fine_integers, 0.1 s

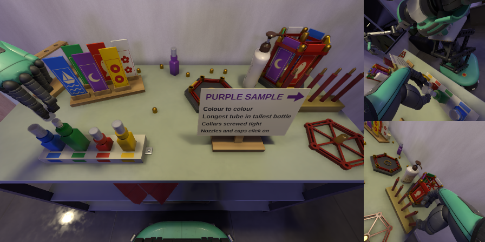R 539 -526 1049, -1 0 -100, 87 49 0, 38, tips 15 20 124, 23 73 125, 6 73 125, -10 40 66, -21 39 60. L 379 295 995, 1 0 -100, 34 94 0, 16, tips 15 -32 124, 23 -64 125, 6 -62 125, -10 -43 56, -22 -41 51. Base. Head 0 40. Camera 169 0 1221, 62 0 -79, 0 -100 0
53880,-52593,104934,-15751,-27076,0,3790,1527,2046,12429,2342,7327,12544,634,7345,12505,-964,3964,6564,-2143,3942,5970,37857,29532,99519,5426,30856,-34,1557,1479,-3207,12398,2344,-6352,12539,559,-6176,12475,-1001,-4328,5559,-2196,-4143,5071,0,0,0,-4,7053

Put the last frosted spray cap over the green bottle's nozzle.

53906,-52604,104909,-15751,-27074,1,3825,1528,2007,12387,2346,7357,12511,610,7296,12498,-965,3949,6568,-2109,3946,5904,37965,29529,98985,5441,30942,-58,7,1653,-4563,11982,2203,-5441,12248,554,-5676,12274,-1014,-4355,5548,-2163,-4142,5065,10,-1,5,-8,7050
